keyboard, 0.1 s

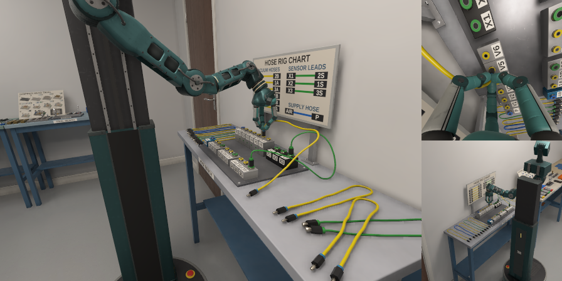R 212 230 890, 2 100 1, -86 1 51, 0, tips 0 -10 151, 6 3 149, -7 4 150. Base. Camera 1230, -2 30 95, 100 6 0

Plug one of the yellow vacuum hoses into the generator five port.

> a1 r2 thumb 0 -11 5 index 13 7 8 middle -12 7 8
